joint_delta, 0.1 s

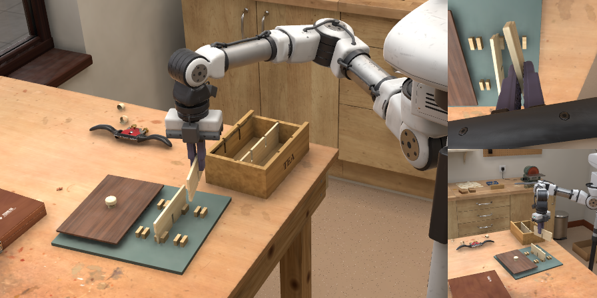R joints 25 99 -80 106 102 -97 -41, 654 231 143, 0 0 -100, -83 -56 0, 6. Torso joints 670. Base. Camera -347 1106 992, 62 -59 -52, -72 -70 -6

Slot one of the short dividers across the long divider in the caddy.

R572481523518495471284495 B500500500
